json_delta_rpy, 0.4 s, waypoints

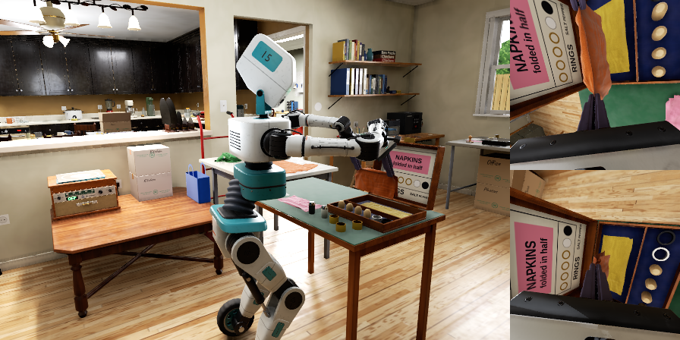R 644 -149 205, 46 11 -88, -86 -19 -47, 2. L 600 42 205, 46 10 -88, -86 -19 -47, 2. Base. Camera -464 -1428 578, 32 92 -21, 94 -33 -2

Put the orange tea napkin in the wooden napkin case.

{"right": {"position": {"x": 83.4, "y": -46.6, "z": -32.1}, "rotation": {"roll": 0.1, "pitch": -0.4, "yaw": 0.0}}, "left": {"position": {"x": 83.5, "y": -44.9, "z": -32.6}, "rotation": {"roll": 0.0, "pitch": -0.4, "yaw": 0.0}}, "base": {"forward": 0.1, "left": 0.0, "turn_left": 0.0}}
